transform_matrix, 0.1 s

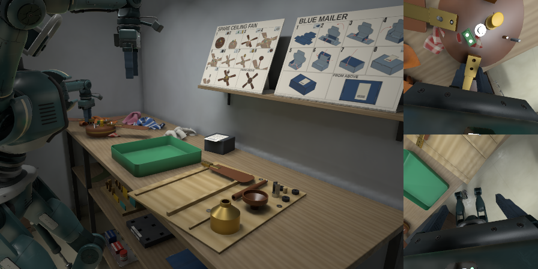R 404 -99 423, 0 0 -100, 0 -100 0, 110. L 15 767 98, 0 0 -100, -26 -97 0, 25. Base. Camera 521 -1007 477, 10 96 -26, 99 -10 1
right matrix: 1.000 -0.001 0.001 0.404 -0.001 -1.000 0.000 -0.099 0.001 0.000 -1.000 0.423; gripper: 0.110
left matrix: 0.965 -0.261 0.002 0.015 -0.261 -0.965 0.004 0.767 0.001 -0.004 -1.000 0.098; gripper: 0.025
base: 0.000 0.000 0.000

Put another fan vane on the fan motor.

right matrix: 1.000 -0.001 0.000 0.405 -0.001 -1.000 0.001 -0.100 0.000 -0.001 -1.000 0.423
left matrix: 0.965 -0.262 0.000 0.015 -0.262 -0.965 0.004 0.767 -0.001 -0.004 -1.000 0.093; gripper: 0.000
